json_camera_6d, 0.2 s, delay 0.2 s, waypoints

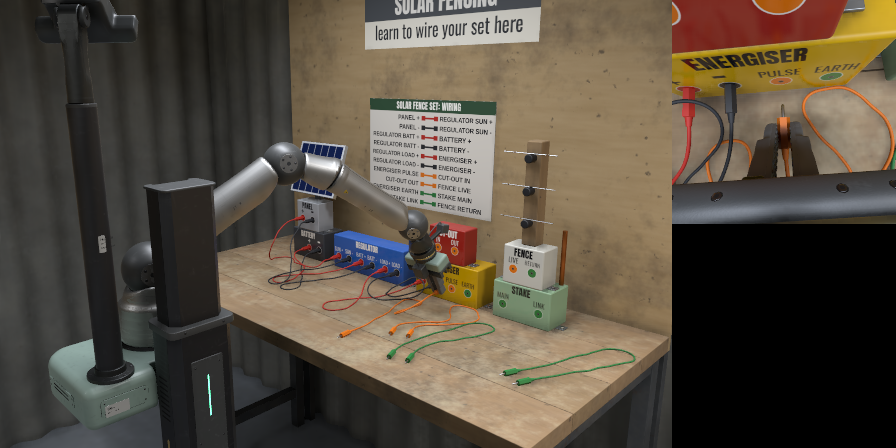R 275 173 1673, 37 76 53, 68 16 -71, 12. Base. Camera 630, -1 -97 -24
{"arm": {"position": [0.275, 0.173, 1.673], "rotation": [0.626, -0.630, 0.460, 0.685, 0.163, -0.710], "gripper": 0.012}, "base": [0.000, 0.000, 0.000]}

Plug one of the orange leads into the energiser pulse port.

{"arm": {"position": [0.282, 0.177, 1.680], "rotation": [0.624, -0.628, 0.464, 0.691, 0.167, -0.703], "gripper": 0.000}, "base": [0.000, 0.000, 0.000]}
